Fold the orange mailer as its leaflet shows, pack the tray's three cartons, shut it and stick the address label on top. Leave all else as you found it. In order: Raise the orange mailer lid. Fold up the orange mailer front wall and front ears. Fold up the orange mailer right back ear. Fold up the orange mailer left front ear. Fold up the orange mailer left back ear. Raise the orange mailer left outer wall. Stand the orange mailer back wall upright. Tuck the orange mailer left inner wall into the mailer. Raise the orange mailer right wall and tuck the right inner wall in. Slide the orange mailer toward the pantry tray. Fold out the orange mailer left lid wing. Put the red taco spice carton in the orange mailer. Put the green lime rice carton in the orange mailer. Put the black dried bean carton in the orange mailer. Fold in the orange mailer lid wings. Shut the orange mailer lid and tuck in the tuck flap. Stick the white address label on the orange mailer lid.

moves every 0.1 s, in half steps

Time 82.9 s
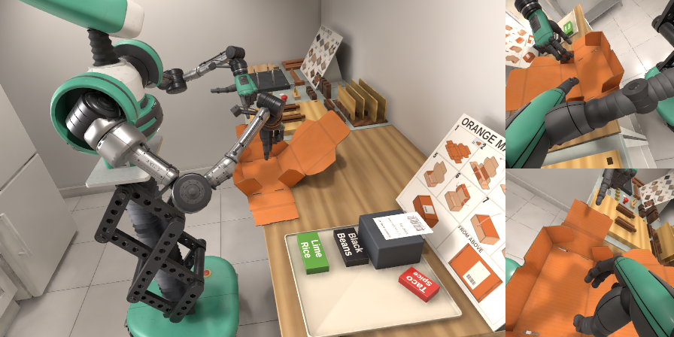C532 R496635489490599492508509599052t515513624i524580626m506580625r490540566l479539560e448616413 L477625561496599511469488594076t622499531i527357597m505460564r490462559l476463554e401602607

R501506468516528519500
R502506467516528519500
R504506468516528519500
R504506468516528519500
R502506470516528519500
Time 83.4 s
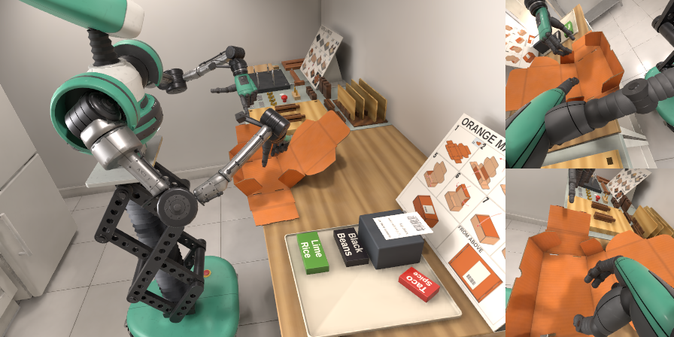C532 R496636482474596511532498595052t515513624i524580626m506580625r490540566l479539560e440620407 L477624561496599511469489594076t622499531i527357597m505460564r490462559l476463554e401602607

R504506468516528519500
R502508467516528519500
R501508468517528517500
R501508468517528517500
R502506467516528519500
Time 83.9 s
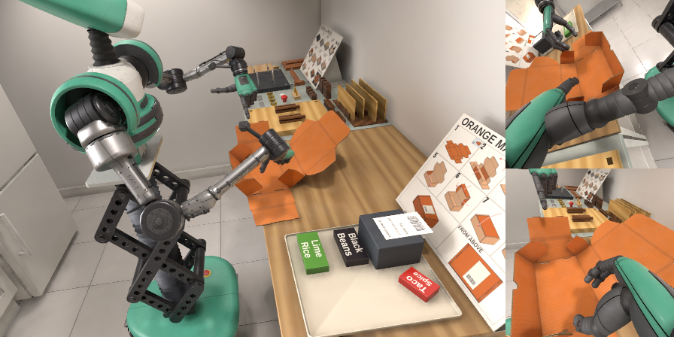C532 R496638474464587535557491581052t515513624i524580626m506580625r490540566l479539560e430624401 L477625561496599511469489594076t622499531i527357597m505460564r490462559l476463554e401602607

R501506468517528520500
R501506468516528519500
R501508468516528519500
R501508468516528519500
R501508468516528519500
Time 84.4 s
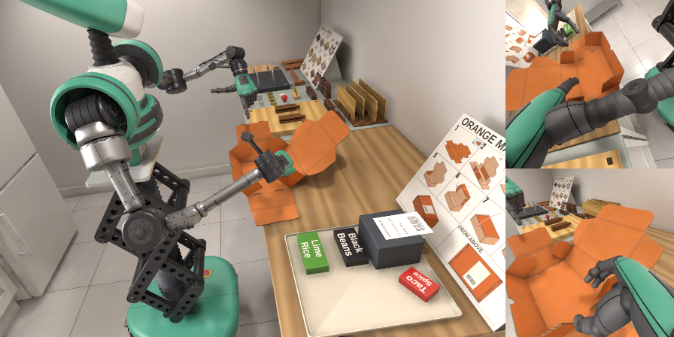C532 R496639467462573556577492563052t515513624i524580626m506580625r490540566l479539560e420627398 L477625561496599511469489594076t622499531i527357597m505460564r490462559l476463554e401602607

R501506468516530519500
R498506469516528519500
R498508469517528517500
R498508472515526516500
R499506474514524515500
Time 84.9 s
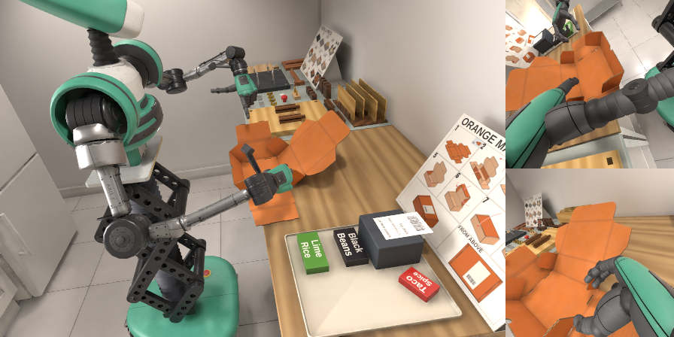C532 R496640460468558575591498541052t515513624i524580626m506580625r490540566l479539560e409629397 L477625561496599511469489594076t622499531i527357597m505460564r490462559l476463554e401602607

R500504480511518513500
R499504484507514510500
R499504492505508506500
hold
hold
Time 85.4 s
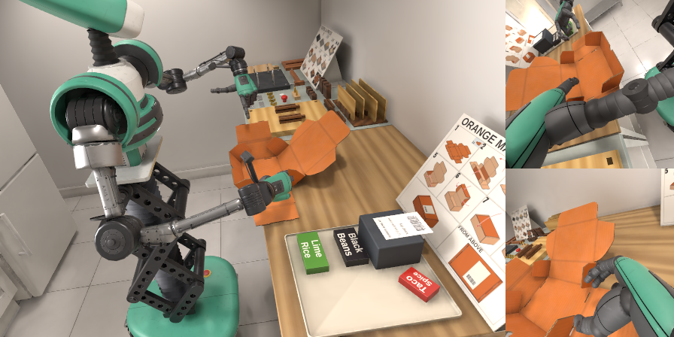C532 R496640456472551581595502531052t515513624i524580626m506580625r490540566l479539560e405630397 L477625561496599511469488594076t622499531i527357597m505460564r490462559l476463554e401602607

hold
hold
hold
L498498499
hold
R500498500
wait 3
Lt497506516i500504505m500501504
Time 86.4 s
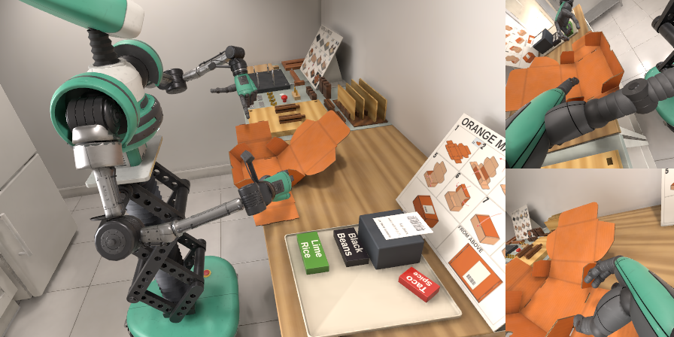C532 R496640457472551581595502531052t515513624i524580626m506580625r490540566l479539560e405630397 L477624561496599511469488594076t622499531i527357597m505460564r490462559l476463554e401602607

Lt481515547i499511512m500501523r500500501
Lt456519568i498526521m500474552r500499504l501499502
Lt427513569i498528520m501441555r501499505l502498504
Lt412499548m501442537l503498504
Li499515507m501460510r500498504l502498504
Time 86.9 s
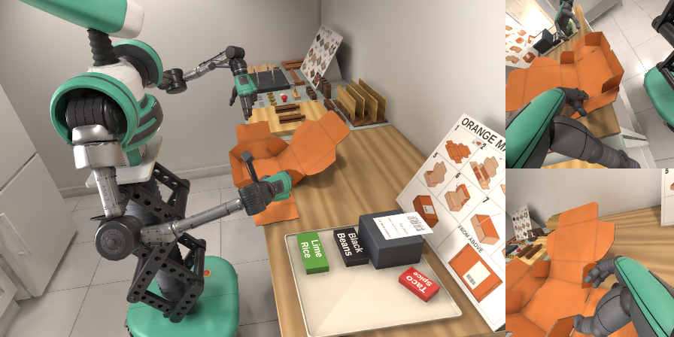C532 R496640457472551581595502531052t515513624i524580626m506580625r490540566l479539560e405630397 L477624561496599511469488594096t537518620i525387621m506407626r491461564l478462558e401602607

Lm500480500
Lt488497501
hold
Ri500501500
Rt515508501i500510499m500505501r500500501
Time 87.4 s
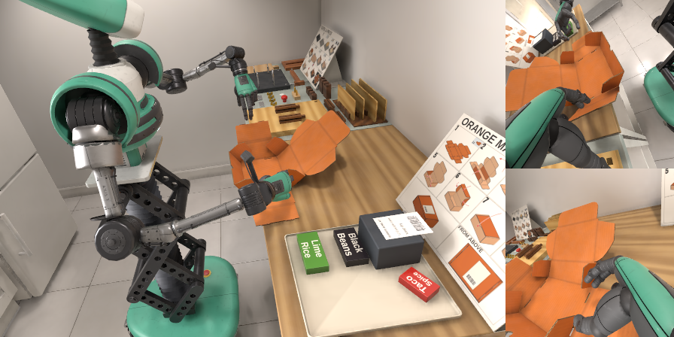C532 R496640457472551581595502531052t516513624i524581626m506580625r490540566l479539560e405630397 L477624561496599511469488594096t515513623i524394624m506394625r490460566l478461560e401602607

Rt540528494i501530494m500520502r500498514l500500504
Rt553550479i502548484m499543497r496524546l497508530
Rt539566461i502550475m498560482r493575548l487542544
Rt502568454i501530482m498547480r492605514l478575525
Ri500512489l483575497
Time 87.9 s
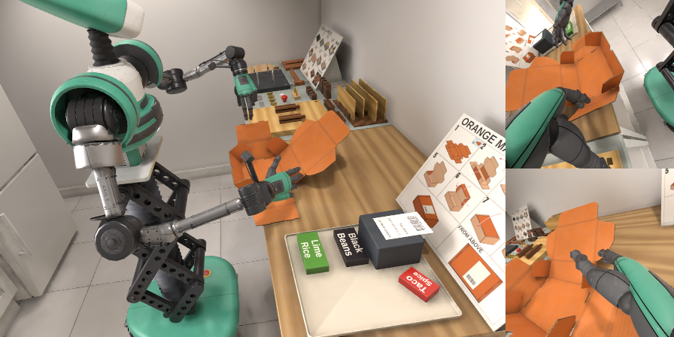C532 R496640457472551581595502531035t569591582i526638603m504644611r482625614l461593603e405630397 L477624561496599511469488594096t515513623i524394624m506394625r490460566l478461560e401602607

Rt484523485i500505494m500510491r499538478l493543484
Rt492506497i501505494m500507493r500509491l500513491
Rt512491505r502494506l506497504
Rt526476508r503487512l507497504
Rt527474507r503487512l503496504
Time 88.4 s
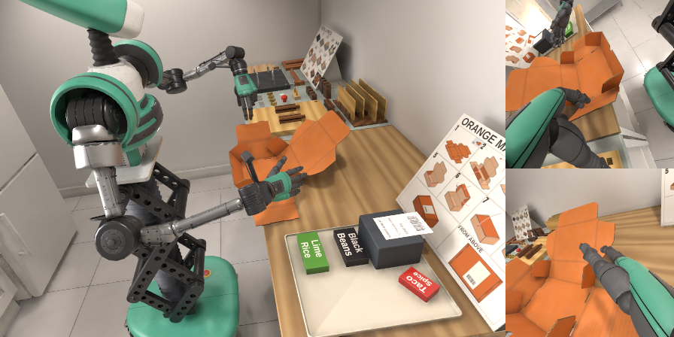C532 R496640457472551581595502531038t568595579i527643597m504653602r484638605l464616593e405630397 L477624561496599511469488594096t515513623i524394624m506394625r490460566l478461560e401602607

Rt525470505r502486510l497488509
Rt523471498r499485509l493487508
Rt520472495r495484509l494486508
Rt516470495r495484507l495485506
Rt511467497r498483506l496485505
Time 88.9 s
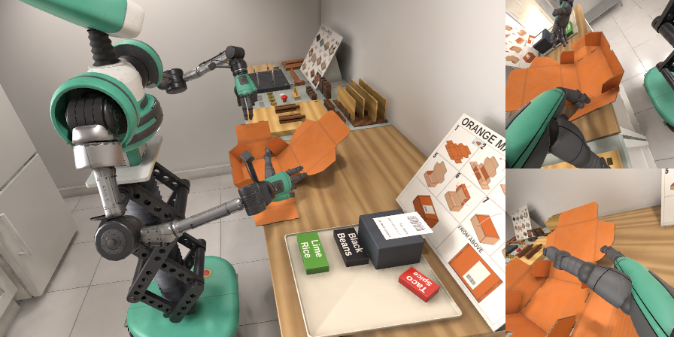C532 R496640457472551581595502531087t605547579i527643597m504653602r481612621l457596604e405630397 L477624561496599511469488594096t515513623i524394624m506394625r490460566l478461560e401602607

Rt507463497r501483505l499486504
Rt501458498r502483504l502486503
Rt494455498r502483502l504487502
Rt491462500r502483501l504487502
Rt490476503r502483500l504487500
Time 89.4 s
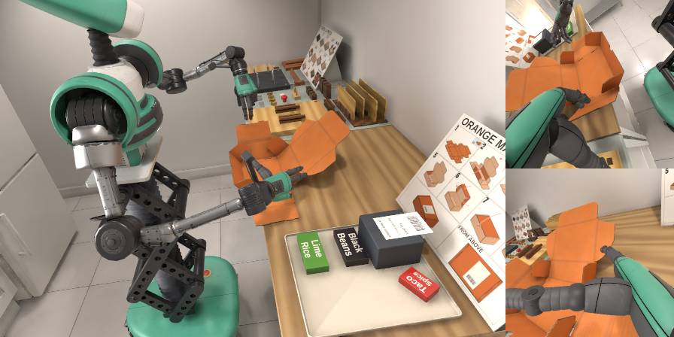C532 R496640457472551581595502531096t603487579i527643597m504653602r484584626l460575609e405630397 L477624561496599511469488594096t515513623i524394624m506394625r490460566l478461560e401602607

R500500500t491487504r502483499l505487500 L501500496t500497501i500508502m500503500
R503504502t488489506r502484498l505487499 L505504476500502500500t500492502i500513502m500508500
R509508504499500502500t488491508r502484497l505488498 L513508452503504500500t500488501i500516501m500512500
R512514507499498504500t489495508r502484496l505488497 L522514427503504500500t500489501i500512500m500512500
R517516507499498504500t489496509r502485495l505489496 L527518408503504500500t500489500i500510500m500512500
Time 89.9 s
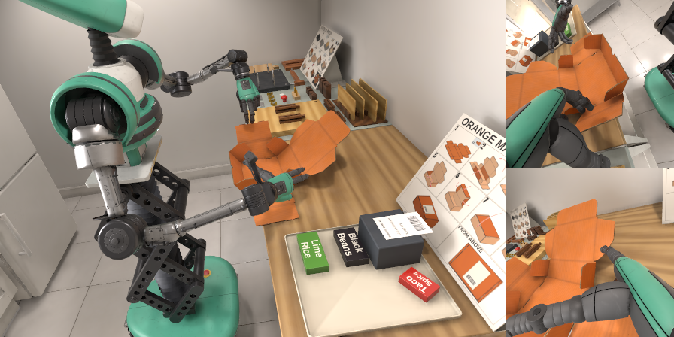C532 R498642458471551581595504532096t587475591i527643597m504653602r487559622l466554606e407630397 L479627550496599512471487595076t515500625i524412625m506407625r490460566l478461560e407605604

R517518507499500504500t484494509r502485494l503490495 L528520397503504500500t500489500i500505500m500512500
R517520507499500504500t480494510r502486493l503491495 L530518395504506501500t500489500i500505500m500511500
R517520507499500504500t484493506r502487492l502491494 L528518397t500491500i500504500m500505500
R518518509499500504500t484496506r502487491l501491494 L528520397503506500500t500497500m500504500
R518518509498500503500t478498508r502488490l501491493 L526530400503506500500t500502500i500500499m500501500
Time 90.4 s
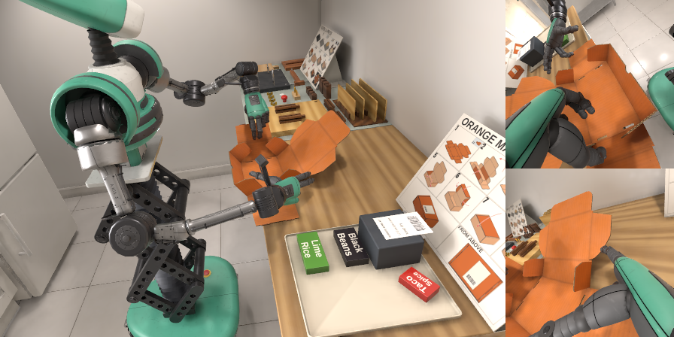C532 R503647459469550581594508532096t562468604i527643597m504653602r490537610l475546599e412630400 L487632524496599516475484596054t515488625i524419626m506419625r490460566l478461560e424612589

R517518507498498503500t480499507r502489490l501491493 L525542409503504500500t500496499i500503499m500504499r500500499l501500499
R516518509499498504500t480499506r501490489l500491493 L518566434t500499500i500501500m500501500r500501500
R515518511499500504500t479500505r501491489l499491492 L508586462500502500500t500496500i500503501m500502500r500500499
R512520514498500503500t479500504r501494491l497492491 L501588486t500501500i500499500m500499500r500500501
R511518515498498503500t480500502r501497493l497492491 L498576499t499500500
